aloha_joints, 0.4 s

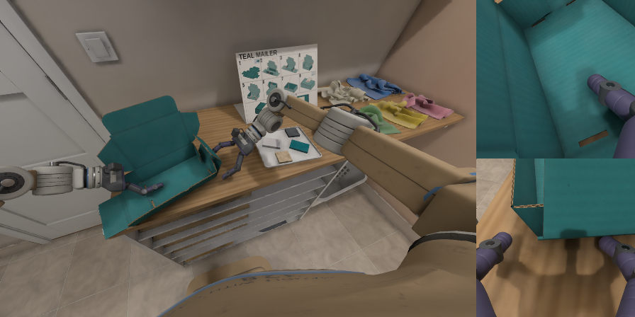R joints 73 15 -66 38 -79 32 94, 461 -55 35, -17 83 -53, 97 23 5, 91, tips 0 -54 146, 0 54 147. L joints 57 46 -61 83 -49 19 111, 484 157 30, 22 -82 -52, -94 -4 -34, 68, tips 0 41 146, 0 -43 146. Torso joints 464. Base. Camera 99 -21 481, 63 -19 -76, -28 -96 0
[0.997, 0.801, -1.058, 1.452, -0.855, 0.338, 1.945, 0.54, 0.000, 0.041, 0.146, 0.000, -0.043, 0.146, 1.278, 0.253, -1.154, 0.665, -1.379, 0.553, 1.648, 0.72, 0.000, -0.054, 0.146, 0.000, 0.054, 0.147, 0.464, 0.000, 0.000, 0.000]

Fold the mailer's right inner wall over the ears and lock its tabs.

[0.995, 0.791, -1.078, 1.449, -0.859, 0.308, 1.923, 0.71, 0.000, 0.063, 0.145, 0.000, -0.043, 0.146, 1.096, 0.349, -0.866, 1.068, -1.324, 0.256, 1.813, 0.72, 0.000, -0.054, 0.146, 0.000, 0.053, 0.147, 0.465, 0.000, 0.000, 0.000]
